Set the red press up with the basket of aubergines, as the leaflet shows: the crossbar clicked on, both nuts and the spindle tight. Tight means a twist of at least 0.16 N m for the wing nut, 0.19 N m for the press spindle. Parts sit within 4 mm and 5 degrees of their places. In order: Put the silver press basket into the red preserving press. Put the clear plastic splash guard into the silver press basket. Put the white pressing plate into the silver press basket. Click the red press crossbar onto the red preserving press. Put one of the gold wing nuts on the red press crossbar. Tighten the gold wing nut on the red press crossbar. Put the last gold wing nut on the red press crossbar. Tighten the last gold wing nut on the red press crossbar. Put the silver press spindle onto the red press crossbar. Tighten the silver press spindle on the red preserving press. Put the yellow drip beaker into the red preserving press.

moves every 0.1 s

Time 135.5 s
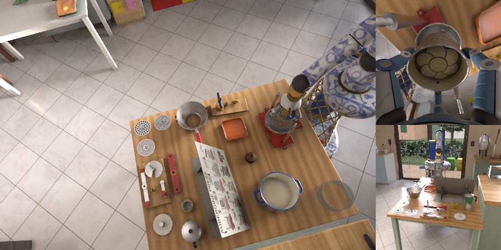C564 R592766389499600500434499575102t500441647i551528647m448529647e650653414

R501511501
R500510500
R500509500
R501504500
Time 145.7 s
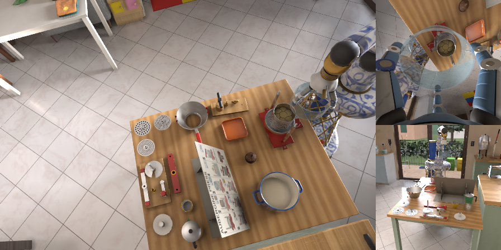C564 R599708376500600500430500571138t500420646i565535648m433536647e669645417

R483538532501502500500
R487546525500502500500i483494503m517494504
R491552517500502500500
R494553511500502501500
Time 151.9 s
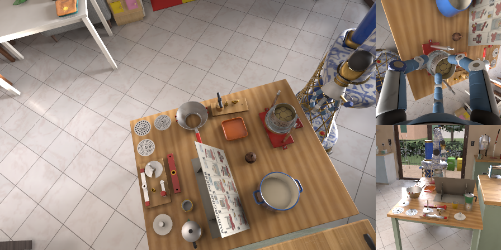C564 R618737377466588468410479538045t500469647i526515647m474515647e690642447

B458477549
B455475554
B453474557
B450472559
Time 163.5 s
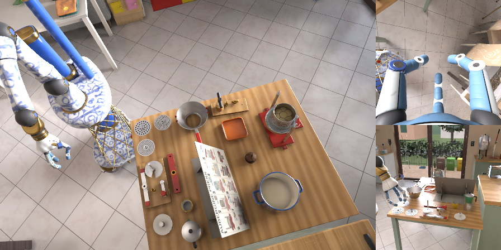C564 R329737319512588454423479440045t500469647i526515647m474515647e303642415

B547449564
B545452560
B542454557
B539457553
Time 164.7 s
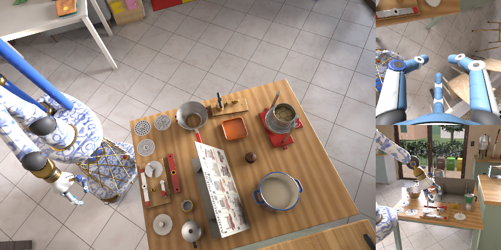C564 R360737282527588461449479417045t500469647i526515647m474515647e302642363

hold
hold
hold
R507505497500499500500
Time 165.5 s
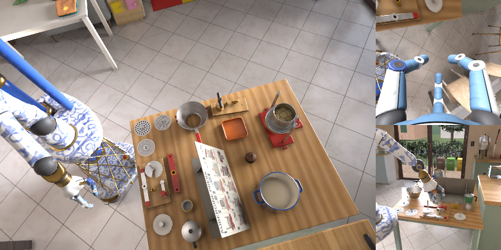C564 R370745278528588463452479415045t500469647i526515647m474515647e310643353

R543531486499494499500
R544532485498493497500
R544532485498493497500
R543532486497493497500
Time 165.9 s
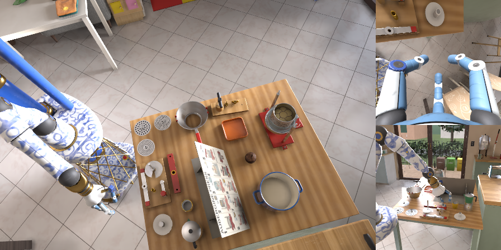C564 R386756273532588464459479411045t500469647i526515647m474515647e325650338

R544533486497493497500
R544532485498493499500
R544531485500494502500
R545532485501494503500
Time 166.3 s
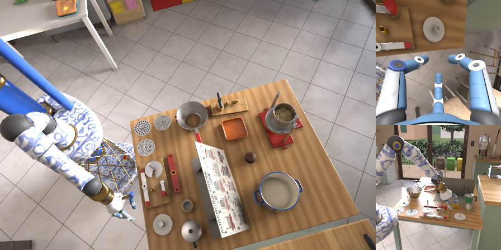C564 R407772266536587466468477408045t500469647i526515647m474516647e341662327

R545532485501494504500
R544532484502494505500
R543532485503494505500
R534533488504495505500
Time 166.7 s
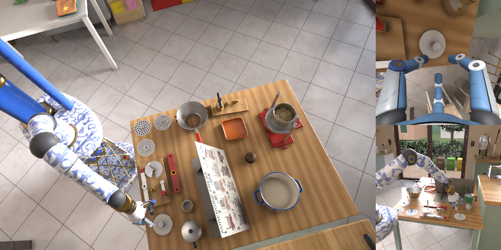C564 R426786260532591473478479405045t500469647i526515647m474516647e355681318

R523532491503496504500
R512525496
R504516499500499500500
R500508500
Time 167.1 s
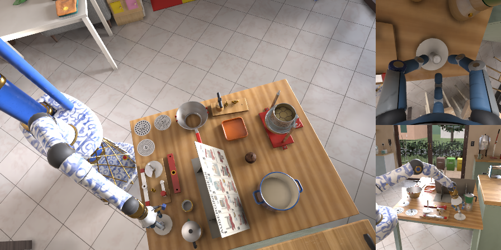C564 R432797258529593477482481403045t500469647i526515647m474516647e360694314

R500502499
hold
hold
R503508499
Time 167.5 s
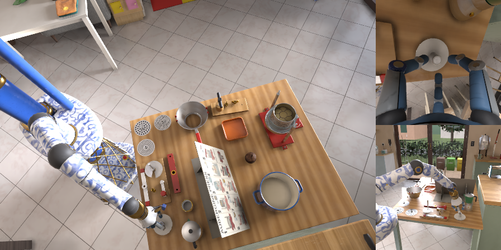C564 R432797258529593476482481403045t500469647i526515647m474516647e361694314

R506517497
R505522498
R501519500t500503500i497499500m502498500
R500512500t500509500i493496500m507496500
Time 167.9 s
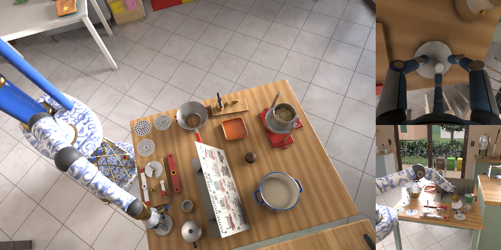C564 R434806257529593477482481403043t500471647i525515647m475515647e363701312

R500506500t500512500i489494500m510494500
Rt500512500i489494500m511494500
Rt500503498i496497498m504497498
R500500500t500510495i487492493m513492493
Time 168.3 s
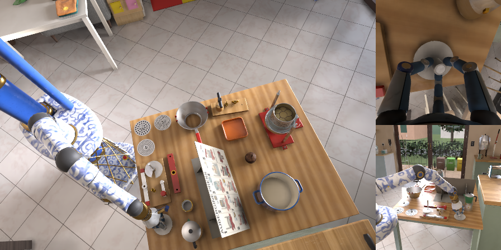C564 R434807257529593476482481403024t500480647i517510647m482511647e363702312

Rt500517491i479488486m521487486
Rt500519491i478488486m523487486
Rt500518491m523487486
R500499500t500518490i478488486m523486485
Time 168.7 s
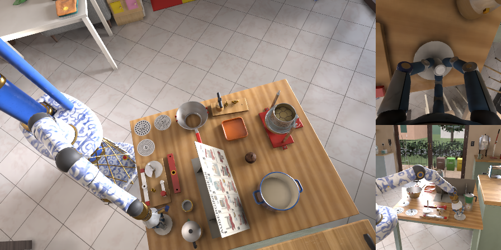C564 R434807257529593477482481403020t500482645i515509645m484510646e363703312

R500492500i477487485m523485484
R500483500t500519490m524484484
R499472502500499500500i477487485
R499462505501498501500t500520489i476487484m525484482e489474503
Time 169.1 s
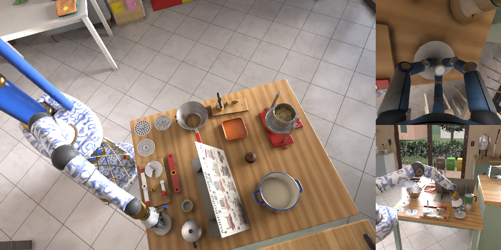C564 R434800257529593477483481403020t500482645i515509645m484510646e362698313

R497456511501496501500t500522487i474485481m528482479e487468505
R495455517500495501500t500523486i473484480m529482478e486464510
R493458527500495501500i473485481
R492463534501495501500t500523487
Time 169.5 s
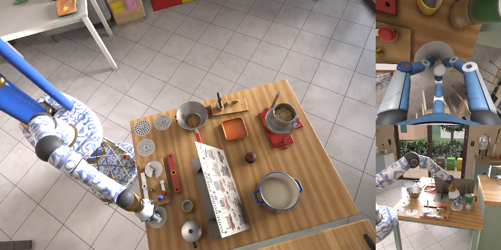C564 R432782265530593479489481402020t500483645i514509645m484510645e356683317

R491470540501495502500
R489476543501495502500
R489479545501495501500
R488481546501495501500
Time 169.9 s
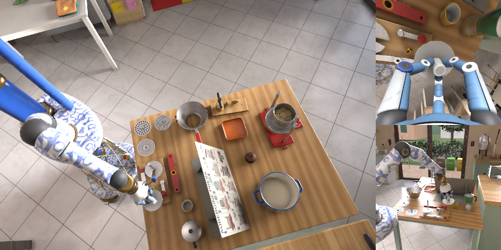C564 R427770285530594482498482402020t500483645i514509645m484510645e350668327

R488482546501495502500
R489482545501495502500
R491484539501496501500m529481478
R492488532
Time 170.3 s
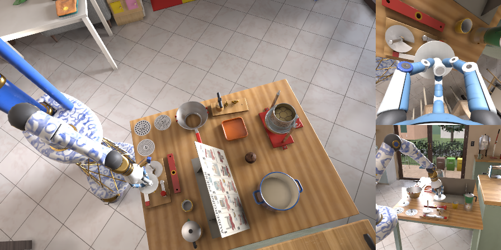C564 R423764302530594484504482402020t500483645i514509645m484510645e344659338

R495492522501499501500
R497494514501499501500
R498497507
hold
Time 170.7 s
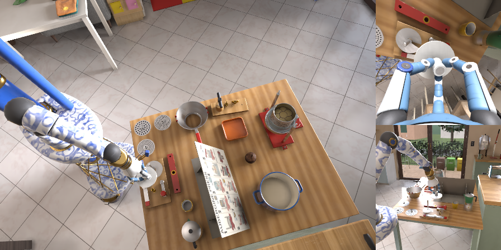C564 R421762309529594485505483402020t500483645i514509645m484510645e341656342

hold
hold
B499501500
Ri474485482m528480478 B498503498
B496507496
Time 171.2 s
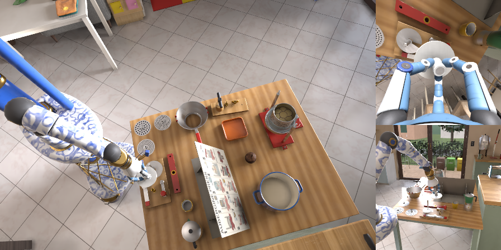C564 R421762309529595485505483402020t500483645i514509645m483510645e341656342

B493511493
B490515491
B488519489
B487522487
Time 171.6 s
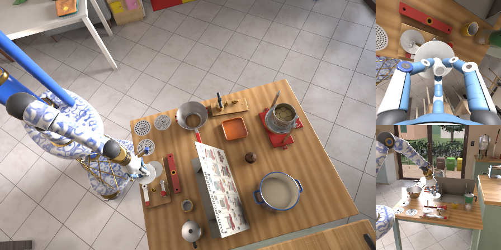C564 R420762313529595485503483401020t500483645i514509645m483510645e341656348

B485525485
B482528483
B480532481
R500499501 B479534480
